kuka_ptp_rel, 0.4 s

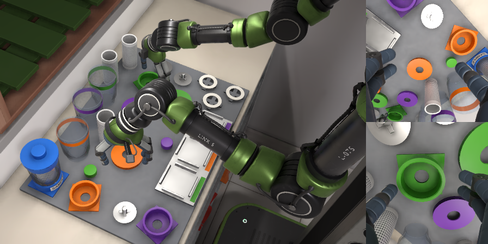R joints -7 25 43 -35 -39 -125, 640 -189 878, -1 -1 -100, -90 44 0, 83, tips 0 -50 146, 12 50 147, -12 50 147. L joints -6 0 102 -27 -71 -137, 519 221 1019, 0 0 -100, 82 57 0, 81, tips 0 48 146, 12 -50 147, -12 -50 147. Torso joints 844. Base. Camera 233 692 1918, 18 -57 -80, -91 -41 9

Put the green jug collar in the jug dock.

R: PTP_REL {A1 0.00, A2 2.49, A3 -4.94, A4 -1.87, A5 2.23, A6 2.08}
R: GRIP(89.2)
L: PTP_REL {A1 -0.07, A2 -0.09, A3 0.13, A4 -0.05, A5 -0.04, A6 0.06}
L: GRIP(88.2)
